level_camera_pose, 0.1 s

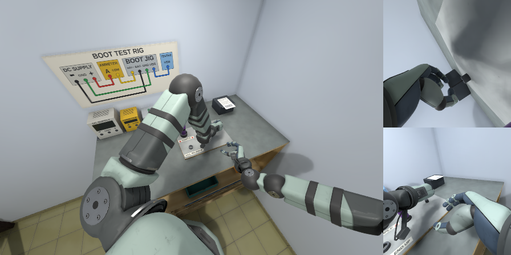R 166 527 347, -60 51 62, 72 0 70, 40, tips 13 13 104, 20 65 105, 5 66 105, -8 34 55. L 132 553 538, -12 41 90, -99 0 -13, 8, tips 14 -24 91, 15 -54 92, 5 -37 63, -9 -34 55. Base. Head 39 47. Camera 611, 0 74 68, 100 0 0
R542632337440551562572500570040t500500500i500500500m500500500r500500500 L533638384488541590401500487008t500500500i500500500m500500500r500500500 B500500500 E500500

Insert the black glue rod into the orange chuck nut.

R542632337440551562572500570041 L533639386488541590401500487002t500496500i500504500 E499500
